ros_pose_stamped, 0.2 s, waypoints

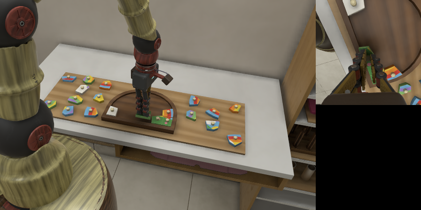R 468 -66 75, 0 0 -100, 100 -4 0, 8. Base. Camera -235 -397 792, 69 28 -67, 42 -91 5
pose: {position: {x: 0.4681, y: -0.0660, z: 0.0755}, orientation: {x: 0.723, y: 0.691, z: -0.002, w: 0.000}}
gripper: {position: 0.0084}
base: {forward: 0.0000, left: 0.0000, turn_left: 0.000}

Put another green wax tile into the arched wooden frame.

pose: {position: {x: 0.4691, y: -0.0657, z: 0.0690}, orientation: {x: 0.723, y: 0.691, z: -0.002, w: 0.001}}
gripper: {position: 0.0000}
base: {forward: 0.0000, left: -0.0002, turn_left: 0.000}
